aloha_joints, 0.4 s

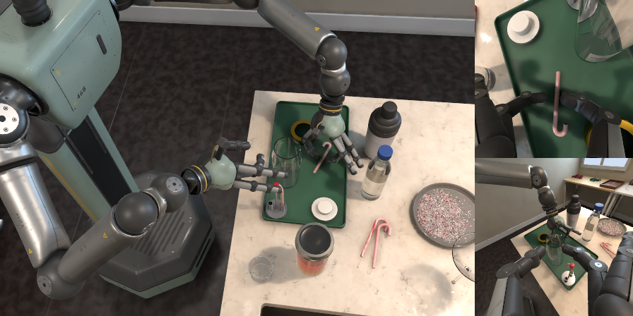R joints 44 36 -20 116 -71 -6 162, 569 -39 273, 37 83 -41, 92 -40 2, 25, tips 0 -22 145, 23 102 129, 0 21 146, -23 102 129. L joints 82 29 -93 56 -62 21 109, 692 148 28, 9 -49 -87, -97 15 -18, 18, tips 0 19 129, 23 -103 129, 0 -17 130, -23 -102 129. Torso joints 796. Camera 823 -532 1160, -27 45 -85, 91 40 -7
[1.435, 0.507, -1.615, 0.985, -1.080, 0.367, 1.908, 0.14, 0.000, 0.019, 0.129, 0.023, -0.103, 0.129, 0.000, -0.017, 0.130, -0.023, -0.102, 0.129, 0.769, 0.636, -0.356, 2.022, -1.242, -0.097, 2.826, 0.20, 0.000, -0.022, 0.145, 0.023, 0.102, 0.129, 0.000, 0.021, 0.146, -0.023, 0.102, 0.129, 0.796]

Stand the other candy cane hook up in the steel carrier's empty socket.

[1.421, 0.501, -1.618, 0.969, -1.068, 0.367, 1.897, 0.15, 0.000, 0.018, 0.129, 0.023, -0.103, 0.129, 0.000, -0.017, 0.131, -0.023, -0.102, 0.129, 0.769, 0.636, -0.356, 2.022, -1.243, -0.097, 2.826, 0.20, 0.000, -0.022, 0.145, 0.023, 0.102, 0.130, 0.000, 0.020, 0.146, -0.023, 0.102, 0.130, 0.796]
